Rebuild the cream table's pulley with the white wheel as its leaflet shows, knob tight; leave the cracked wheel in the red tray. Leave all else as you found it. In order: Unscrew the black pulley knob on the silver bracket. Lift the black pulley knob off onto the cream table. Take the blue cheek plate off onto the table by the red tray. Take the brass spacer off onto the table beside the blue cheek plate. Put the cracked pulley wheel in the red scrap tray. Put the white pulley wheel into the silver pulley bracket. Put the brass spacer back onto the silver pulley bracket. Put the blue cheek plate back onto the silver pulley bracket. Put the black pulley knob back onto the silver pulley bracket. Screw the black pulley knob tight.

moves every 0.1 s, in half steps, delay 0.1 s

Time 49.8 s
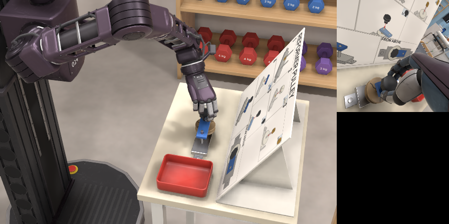C543 R528746512500600499552500415029t513518604i520560605m505560605r492534553l483533548e484659491

R499500503500382500500i499490498r500500498e456564358
R498500501500382500500t500520495r500500498l500501498e446574364
R500498500500384500500r500500498e443556394
R500500500500394500500
R498502501501404502500r500501498l500501498
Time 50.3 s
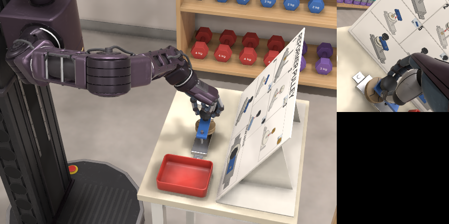C543 R528746512499600499600501503029t513518604i520560605m505560605r492534550l482534545e474672460

R498500501501416502500
R500500500502428499500
R502500499502436499500e493534479
R502500499500440500500t500519495r499501499e494574466
R502500499500430500500e503600471
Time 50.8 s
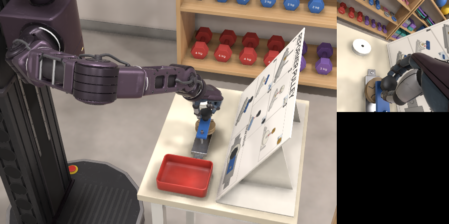C543 R528746512500600499574500568029t513518604i520560605m505560605r492535548l482535543e469673454

R502500499498414501500
R500500500501396502500
R500502500501388502500
R500502500501386502500e559536560
R501500502500398500500e558500569
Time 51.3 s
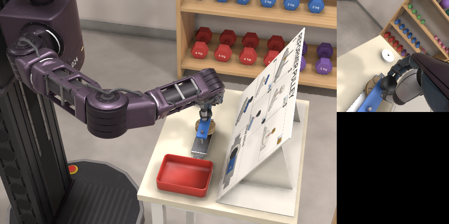C543 R528746512500600500504500600029t514519604i520560605m505560605r491535547l482535543e474693455

R501500502498422501500e547474564
R501500502498456501500
hold
hold
Rt498517496m500492498
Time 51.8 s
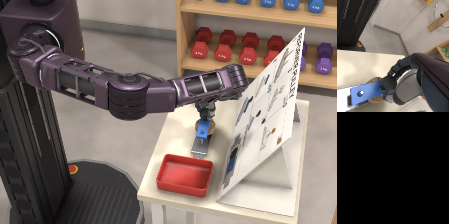C543 R528746512500600501450500587029t514519604i520560605m505560605r491535547l482535543e484691466

R501500502498502501500t499508498i500495499m500496499
R501500502498516501500t500499500i500501500m500501500
R501500502498536501500t500497500i500503500m500502500e481488476
R498500501498570501500t500496500i499504500m500504500
R498498501500600500500t500494500i499506500m500506500r500499502l500499502e445468439
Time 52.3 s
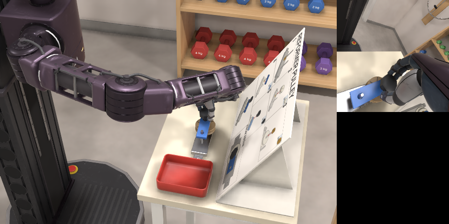C543 R529746512500600500466500594034t514516604i520563606m505562605r491535547l482535543e482690464

R496498502499614498500i500504500m500504500r500499505l500498505
R496498502499614498500t499498500l500499503e451432467
R497498503502590499500m501500500
R498496505504560498500r500500502l501500501
R500498504502542499500
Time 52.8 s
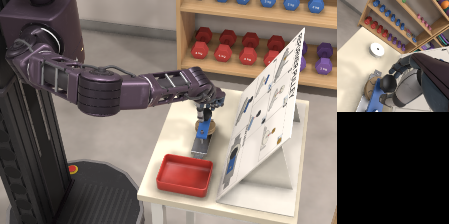C543 R528746512500600499550501587043t513512604i520567606m505567605r491534552l482533546e471678454

R499500503500538500500r500500502e502432534
R498500501498540501500i500499500r500500502l500500501e507422551
R498498501498540501500l500500501e505438546
R496498502500538500500l500500501e500466526
R496500502500538500500l500500501e496492502
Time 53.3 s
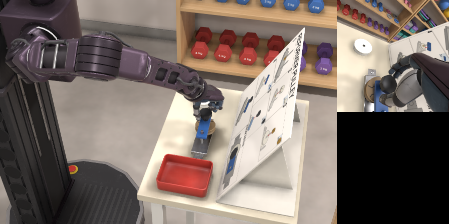C543 R528746512500600499577501564042t513512604i520567606m506567605r491534555l482533548e471662463

R499500503500538500500l500500501
R502498504500538500500l500500501e497540468
R501498502499538498500
R500498500499540498500e500542476
R501498502500560500500e513542490
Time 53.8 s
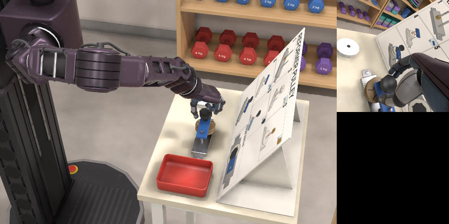C543 R528746512500600499593500536042t513512604i520567606m506567605r491534555l482533550e470666459

R501500502500592500500
R499500503501612497500e548508551
R500500504499618498500e555480583
R498498505500618500500e554452614
R497498503498620501500e544436638
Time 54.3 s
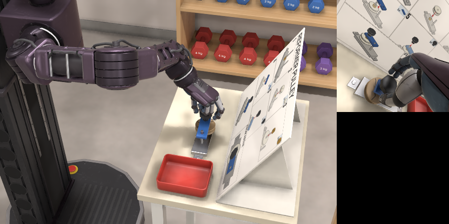C543 R528746512500600501583501445042t513512604i520567606m506567605r491534555l482533550e481668472

R498498501498620501500e536452633
R500498500498618501500e527478617
R500498500498612501500e522494597
R499498503498598501500e516504578
R500498504500566500500
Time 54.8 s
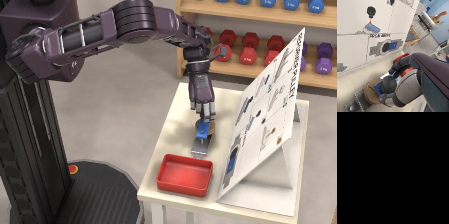C543 R528746512500600500508500400042t513512604i520567606m506567605r491534555l482533550e487662496

R500498504499528498500e503504523
hold
R498498501500500500500
hold
hold
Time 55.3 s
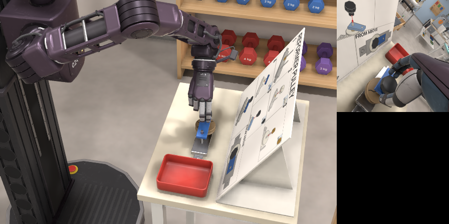C543 R528746512500600500487500401042t513512604i520567606m506567605r491534555l482533550e488663502

Rt500505500i500495500m500495500
R498500501
Rt500505500i500494500m500495500
Rt500504500i500494500m500495500
Rt500499500i500494500m500495500
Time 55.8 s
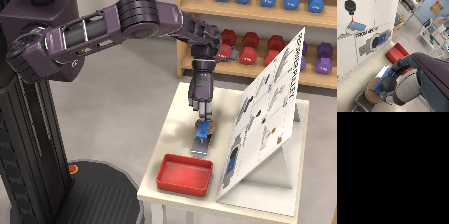C543 R528746512500600500487500401033t513516605i520561606m506562605r491534555l482533550e488663502

R497500503500498500500t500503499i500497499m500499499
R497500503500484500500t501512497i499495498m499496498r500500499l501500499
R499498503500464500500t501520496i499492498m499493498r500500498l501500498
R499498503500430500500t501520495i498490497m500491497
R498498501500402500500i498489497r500500498l501500498e480476448
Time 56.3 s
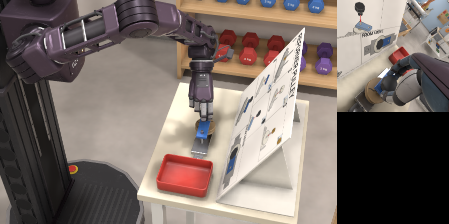C543 R528746512500600500504500400029t514518604i520559605m505560605r491534554l482533548e488662501

R498498501500384500500m500491497r500500498l501500498e477496407
R498498501500382500500t500519495r500500498e473514387
R498498501500382500500r500500498l500500498e466534371
R496500502500382500500e459560359
R498500501502382499500i499489498r500500498l500500498e448578359
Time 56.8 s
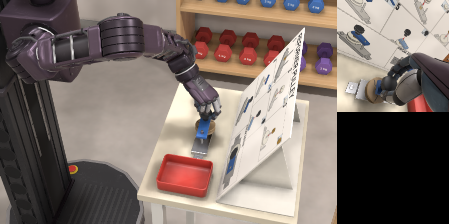C543 R528746512499600499587500450029t514518604i520559605m505560605r492534551l483533545e481662479

R497498499502382499500e443564388
R497500499500390500500t500519495r500501498l500501499e448544420
R497500499500400500500
R497500499500410500500
R499500498500422500500e489502490
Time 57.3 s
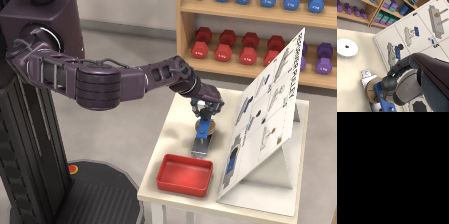C543 R528746512499600499590501543029t513518604i520559606m505560605r492535548l482534544e470674455

R502500499500430500500t499518495r500501499l500501499
R502500499501430502500
R502500499501422502500
R502500499501412502500
R502500499503402501500
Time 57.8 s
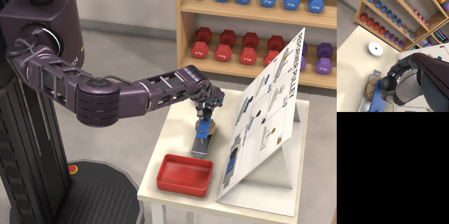C543 R528746512500600499544501590029t513518604i520559606m505560605r492536548l482535543e469682452

R502500499501392502500e549550542
R500500500501398502500
R501500502501422502500e546512552
R501498502501452502500e529494537
R501492502501478502500
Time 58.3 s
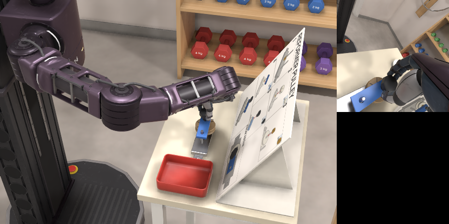C543 R528746512501600500467500594029t513518604i520559606m505561605r492536548l482535543e480693460

R501490502
hold
R499496503
hold
hold
R498488501500516500500e491484489
